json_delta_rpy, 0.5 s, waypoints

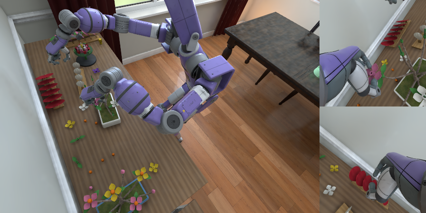R 712 -234 294, 5 1 -100, 96 26 5, 9, tips 17 30 106, 17 65 108, 6 43 74, -10 40 66. L 618 47 259, 1 0 -100, -92 39 -1, 20, tips 17 -22 106, 17 -70 107, 7 -43 69, -10 -41 62. Base. Camera 594 556 923, -32 -46 -83, -90 43 11

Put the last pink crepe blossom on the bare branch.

{"right": {"position": {"x": -0.1, "y": 0.4, "z": 0.2}, "thumb": {"thumb_x": 0.0, "thumb_y": 0.1, "thumb_z": 0.0}, "index": {"index_x": -0.2, "index_y": -0.1, "index_z": -0.1}, "middle": {"middle_x": -0.1, "middle_y": 0.1, "middle_z": 0.2}, "ring": {"ring_x": 0.0, "ring_y": -0.1, "ring_z": -0.7}}, "left": {"position": {"x": 4.0, "y": -11.9, "z": -7.8}, "rotation": {"roll": -0.1, "pitch": -0.5, "yaw": 1.1}, "grip": 0.19, "thumb": {"thumb_x": -0.2, "thumb_y": -0.5, "thumb_z": -0.5}, "index": {"index_x": -0.2, "index_y": 0.8, "index_z": -0.5}, "middle": {"middle_x": 0.0, "middle_y": 0.0, "middle_z": 0.7}, "ring": {"ring_x": 0.0, "ring_y": 0.0, "ring_z": 0.3}}}
